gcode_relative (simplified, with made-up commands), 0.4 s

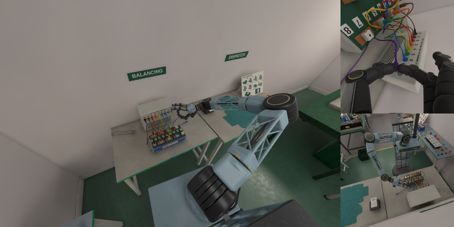R 694 -137 203, 33 81 -49, 34 39 86, 4, tips 0 -17 159, 30 95 176, 0 10 160, -30 94 176. Camera 17 177 956, 67 -23 -71, -33 -94 0

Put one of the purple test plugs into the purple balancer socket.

G91 G1 X9.5 Y47.5 Z-22.4 A-4.2 B-13.5 C7.3 S0.0
